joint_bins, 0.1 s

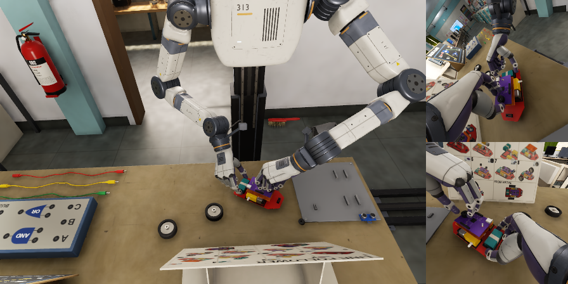R joints -15 24 -36 116 -15 -45 78, 381 -61 25, 17 51 -84, 96 -27 3, 33, tips 21 15 124, 16 83 125, 6 44 73, -10 40 65, -22 40 58. L joints 45 36 -75 99 81 -49 -49, 431 27 74, 5 -8 -100, 10 99 -8, 25, tips 15 -27 124, 24 -67 125, 6 -67 125, -10 -40 66, -21 -39 59. Torso joints 837. Base. Camera 932 -108 771, -72 -5 -70, -1 100 -7

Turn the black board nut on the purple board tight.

128 128 128 128 128 128 128 84 128 128 128 128 128 128 128 128 128 128 128 128 128 128 128 128 128 128 127 128 128 127 67 128 128 128 128 128 128 128 128 128 128 128 128 128 128 128 128 128 128 128
